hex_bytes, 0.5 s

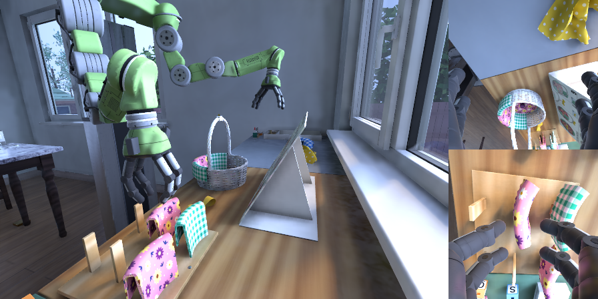R -160 200 426, 6 100 -2, 97 -6 -23, 38, tips 18 -27 147, 18 27 146, -18 27 146, -18 -27 146. L 218 47 1077, -17 97 -20, 75 0 -66, 126, tips 18 74 147, 18 -74 147, -18 -74 147, -18 74 147. Base. Camera 328, -1 24 97, 100 4 0

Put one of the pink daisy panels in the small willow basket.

80B7DCA347DF7FA800D5B8008847FC8007927FF8007B7800800861802800800800800800800000800800800800800800800800800800800800800800800
